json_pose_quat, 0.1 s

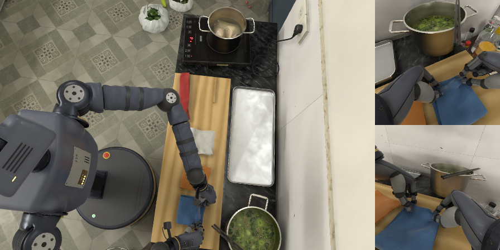R 549 -145 789, 20 52 -83, 98 -5 21, 0, tips 14 40 124, 17 53 126, 7 44 65, -10 43 57, -22 41 51. L 553 -64 787, -30 -42 -86, -95 10 28, 0, tips 14 -38 125, 16 -53 126, 6 -44 65, -10 -42 57, -22 -41 52. Base. Camera 484 -89 2007, -2 31 -95, 99 11 1
{"right": {"position": [0.549, -0.145, 0.789], "rotation": [0.115, -0.673, -0.680, -0.266], "gripper": 0.000, "thumb": [0.014, 0.040, 0.124], "index": [0.017, 0.053, 0.126], "middle": [0.007, 0.044, 0.065], "ring": [-0.010, 0.043, 0.057], "little": [-0.022, 0.041, 0.051]}, "left": {"position": [0.553, -0.064, 0.787], "rotation": [0.263, 0.669, -0.694, 0.050], "gripper": 0.000, "thumb": [0.014, -0.038, 0.125], "index": [0.016, -0.053, 0.126], "middle": [0.006, -0.044, 0.065], "ring": [-0.010, -0.042, 0.057], "little": [-0.022, -0.041, 0.052]}, "base": [0.000, 0.000, 0.000]}

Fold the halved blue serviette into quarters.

{"right": {"position": [0.549, -0.145, 0.790], "rotation": [0.102, -0.667, -0.682, -0.283], "gripper": 0.006, "thumb": [0.015, 0.031, 0.124], "index": [0.015, 0.063, 0.125], "middle": [0.007, 0.044, 0.073], "ring": [-0.010, 0.040, 0.065], "little": [-0.021, 0.039, 0.058]}, "left": {"position": [0.553, -0.065, 0.786], "rotation": [0.241, 0.665, -0.702, 0.078], "gripper": 0.006, "thumb": [0.015, -0.031, 0.124], "index": [0.015, -0.063, 0.125], "middle": [0.006, -0.044, 0.073], "ring": [-0.010, -0.041, 0.062], "little": [-0.021, -0.039, 0.059]}}
